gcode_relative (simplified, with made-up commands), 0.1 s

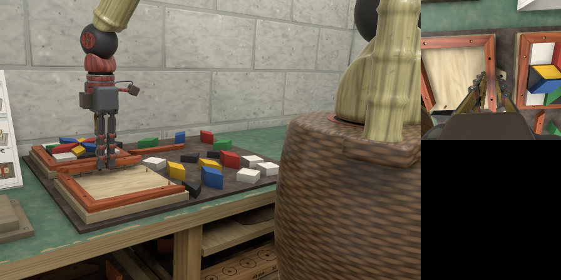R 610 225 927, 0 -1 -100, 98 -19 0, 21. Base. Camera -138 673 1186, 65 -73 -23, -74 -67 5

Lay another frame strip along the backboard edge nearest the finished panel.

G91 G1 X-0.4 Y-0.8 Z-2.4 A0.0 B0.0 C0.0 S12.3
